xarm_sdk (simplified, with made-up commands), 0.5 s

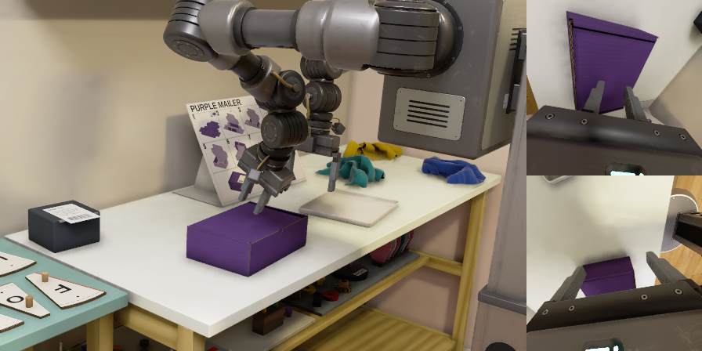R 463 -177 938, 0 10 -99, -100 -7 -1, 108. L 465 62 937, 46 -17 -87, 89 6 46, 35. Camera -382 1250 1390, 55 -80 -26, -81 -58 6
right.set_servo_cartesian([462.6, -176.6, 938.0, -179.6, 6.0, -86.1])
right.set_gripper_position(836)
left.set_servo_cartesian([464.8, 61.6, 936.7, 152.4, 10.0, 88.5])
left.set_gripper_position(273)

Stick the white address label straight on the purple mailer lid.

right.set_servo_cartesian([430.6, -227.4, 961.1, -180.0, 5.9, -86.1])
left.set_servo_cartesian([559.3, 156.4, 937.5, 134.0, 12.1, 76.5])
